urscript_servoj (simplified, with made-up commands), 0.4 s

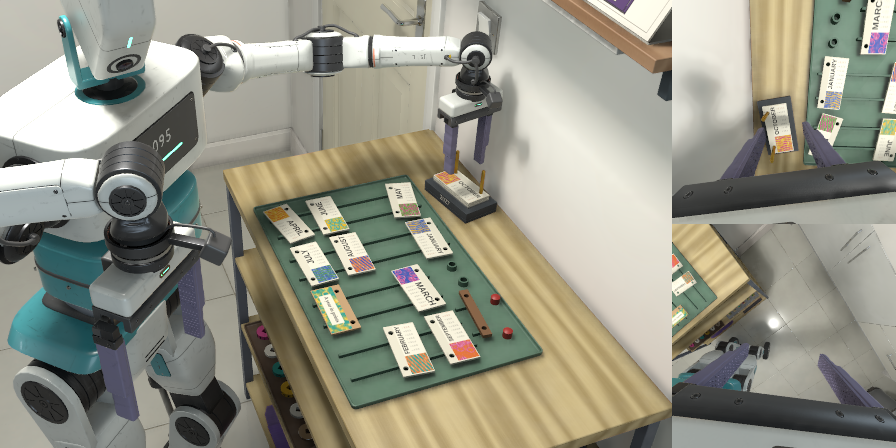R joints -12 127 32 104 -51 95 -150, 371 -347 406, 0 0 -100, 0 -100 0, 128. L joints 52 66 -39 57 -111 94 128, 452 623 121, 0 1 -100, -58 -82 -1, 68. Torso joints 392. Base. Camera 837 -898 1149, -32 72 -61, 91 41 0
right: servoj([-0.2025, 2.2187, 0.5518, 1.8098, -0.8849, 1.6627, -2.6196])
right: rq_move(0)
left: servoj([0.9137, 1.1471, -0.6864, 0.9902, -1.9363, 1.6455, 2.2415])
left: rq_move(119)
set_torso([0.392])
set_base([0.000, 0.000, 0.0000])

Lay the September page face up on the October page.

right: servoj([-0.2015, 2.2180, 0.5517, 1.8103, -0.8849, 1.6628, -2.6193])
left: servoj([0.8710, 1.0741, -0.7085, 1.2731, -1.9376, 1.6794, 2.5038])
set_base([0.000, 0.000, -0.0004])
